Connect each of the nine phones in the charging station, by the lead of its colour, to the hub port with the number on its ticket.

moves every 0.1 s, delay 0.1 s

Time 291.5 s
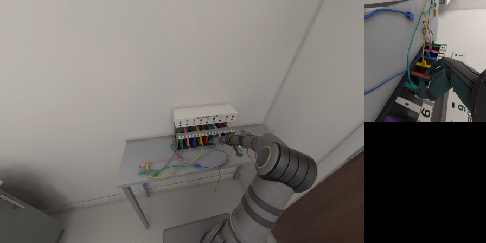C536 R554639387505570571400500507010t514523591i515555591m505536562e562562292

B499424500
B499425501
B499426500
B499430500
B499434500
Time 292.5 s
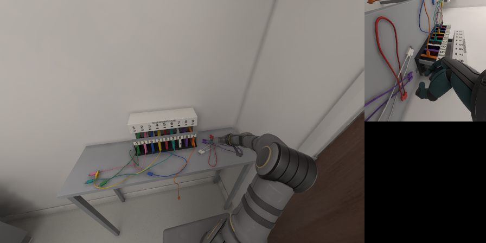C536 R553639387505570571400500507010t514523591i515555591m505536562e559562292

B500484500
hold
hold
hold
hold
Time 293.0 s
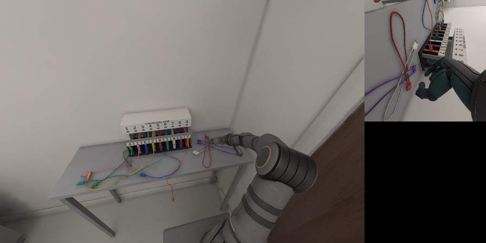C536 R554639387505570571400500507010t514523591i515555591m505536562e558562291

hold
R498503511
R496506524
R493512544
R491515556
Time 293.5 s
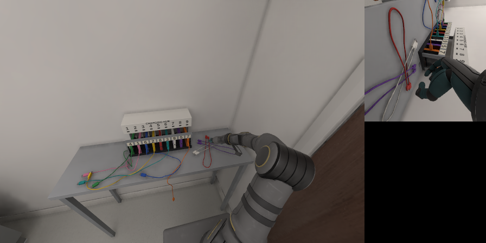C536 R553641392505571571400500507010t514523591i515555591m505536562e560565297

R490515554
R492511542500501500500
R495506524
hold
hold
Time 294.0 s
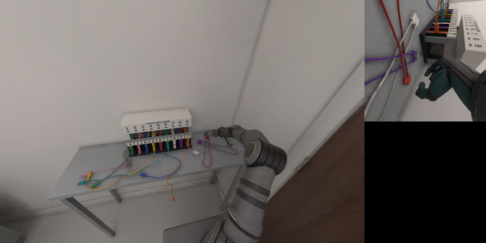C536 R550646410506571570400500508010t514523591i515555591m505536562e561576309

hold
hold
R504504507500500499500
R509508513500500498500
R514514522500500496500
R518517526500500495500
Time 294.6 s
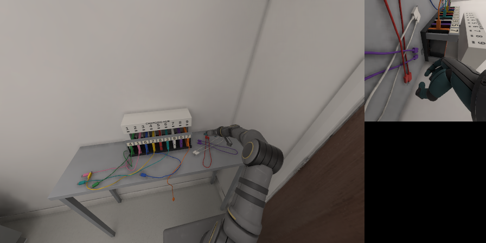C536 R551648413507571570400501508010t514523591i515555591m505536562e561579312

R519519528500500495500
R518519526499499495500
R513517520
R508516512500500498500
R503514505
